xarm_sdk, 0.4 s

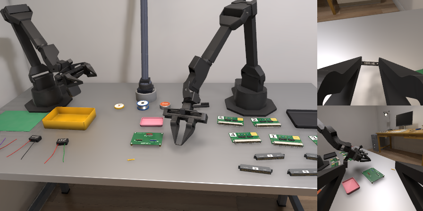R 233 -173 193, 50 86 -7, 86 -50 -10, 66. L 400 178 37, 73 -18 -66, -27 -96 -3, 22. Camera 1103 215 526, -88 -13 -45, -12 99 -5
right.set_servo_cartesian([233.0, -173.1, 192.7, -126.1, -83.0, 6.0])
right.set_gripper_position(850)
left.set_servo_cartesian([400.2, 177.9, 37.2, -177.6, -48.6, -17.5])
left.set_gripper_position(287)

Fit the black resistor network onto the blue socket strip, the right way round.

right.set_servo_cartesian([232.9, -172.9, 192.7, -126.6, -82.9, 6.4])
left.set_servo_cartesian([382.6, 167.5, 51.6, -144.2, -37.0, -62.4])
left.set_gripper_position(255)
